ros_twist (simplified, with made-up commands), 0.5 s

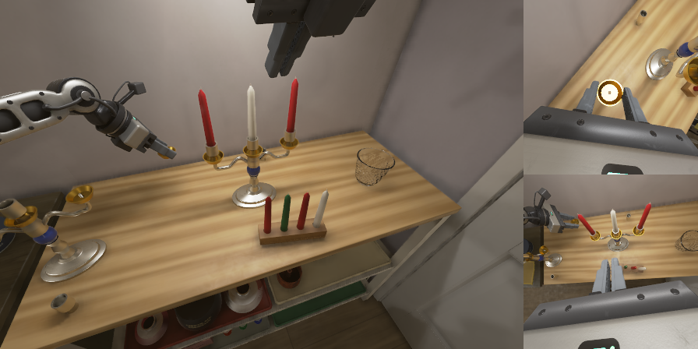R 398 -50 405, 52 19 -83, 34 -94 0, 5. L 596 205 151, 35 -43 -83, -78 -63 0, 43. Base. Head -5 43. Camera 123 -7 481, 73 -6 -68, -8 -100 0

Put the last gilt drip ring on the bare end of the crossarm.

right_twist: {linear: {x: 0.000, y: 0.000, z: 0.000}, angular: {x: 0.00, y: 0.00, z: 0.00}}
right_gripper: {position: 0.007}
left_twist: {linear: {x: -0.069, y: 0.125, z: 0.156}, angular: {x: -0.01, y: -0.01, z: -0.10}}
left_gripper: {position: 0.033}
cmd_vel: {linear: {x: 0.000, y: 0.000}, angular: {z: 0.000}}
head: {pan: 0.00, tilt: 0.00}
